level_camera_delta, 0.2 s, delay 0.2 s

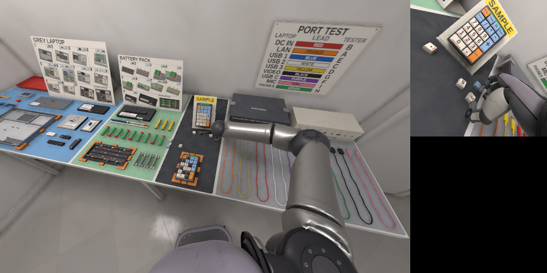R 66 596 462, -1 100 0, 22 1 98, 14, tips 14 21 91, 14 58 92, 5 36 62, -8 34 56. Base. Head -8 52. Camera 619, 0 79 61, 100 0 0

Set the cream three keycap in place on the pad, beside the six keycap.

R502514505500505500500t500500500i500501500m500500500r500500500 B500500500
